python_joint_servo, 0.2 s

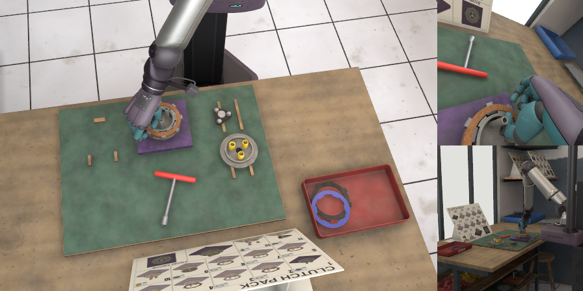R joints -15 44 -36 118 -30 -14 64, 518 -146 881, 5 2 -100, 81 -59 3, 11, tips 18 28 107, 17 65 108, 6 44 74, -10 41 66, -22 40 59. Torso joints 706. Base. Camera 1056 -9 1949, -42 4 -90, 0 100 4
arm.servo_j([-0.268, 0.761, -0.634, 2.060, -0.529, -0.241, 1.121])
arm.gripper.move(0.011)
arm.move_thumb(0.018, 0.028, 0.107)
arm.move_index(0.017, 0.065, 0.108)
arm.move_middle(0.006, 0.044, 0.074)
arm.move_ring(-0.010, 0.041, 0.066)
arm.move_little(-0.022, 0.040, 0.059)
torso.move(0.706)
base.move(0.000, 0.000, 0.000)

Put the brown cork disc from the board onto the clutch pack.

arm.servo_j([-0.254, 0.703, -0.620, 2.065, -0.558, -0.197, 1.116])
arm.move_index(0.018, 0.065, 0.108)
arm.move_ring(-0.010, 0.041, 0.065)
arm.move_little(-0.021, 0.040, 0.059)
